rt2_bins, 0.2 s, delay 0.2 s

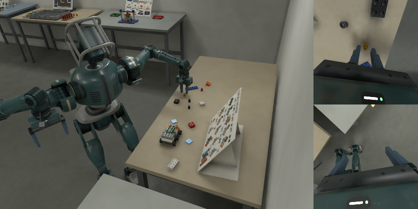R 369 -361 306, 0 0 -100, 0 -100 0, 110. L 148 565 39, 0 0 -100, -94 -34 0, 30. Base. Camera 1295 -411 996, -69 44 -58, 58 81 -7

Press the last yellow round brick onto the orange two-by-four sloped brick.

0 128 128 128 128 128 128 0 128 128 125 128 128 128 185 128 128 128
